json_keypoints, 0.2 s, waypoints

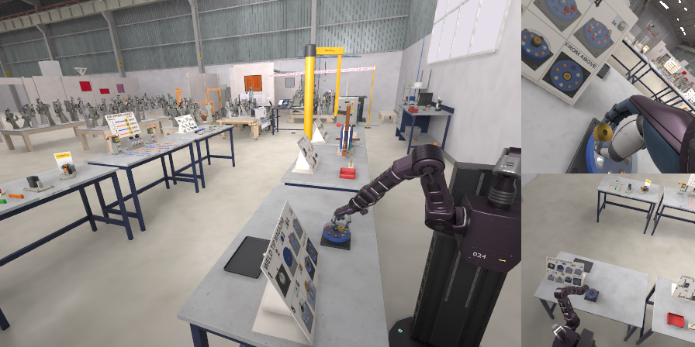R 151 -518 120, 1 0 -100, 6 -100 0, 23, tips 13 21 104, 20 57 105, 4 55 105, -8 35 48, -18 35 43. Base. Camera 1136 -352 743, -81 -47 -35, -49 87 -4
{"arm": {"points": [150.2, -518.6, 239.8, 150.1, -496.7, 119.9, 152.7, -539.3, 119.8], "thumb": [12.6, 20.8, 104.3], "index": [19.6, 56.7, 105.1], "middle": [4.5, 55.4, 104.8], "ring": [-8.4, 34.7, 47.6], "little": [-18.2, 34.7, 43.0]}, "base": [0.0, 0.0, 0.000]}

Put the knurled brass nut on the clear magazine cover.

{"arm": {"points": [100.8, -537.9, 240.9, 101.5, -524.4, 120.8, 100.9, -552.0, 120.9], "thumb": [13.6, 34.8, 100.4], "index": [18.6, 49.5, 103.1], "middle": [5.0, 49.3, 102.7], "ring": [-8.4, 34.9, 47.4], "little": [-17.6, 34.0, 43.6]}, "base": [-0.2, 0.2, 0.000]}
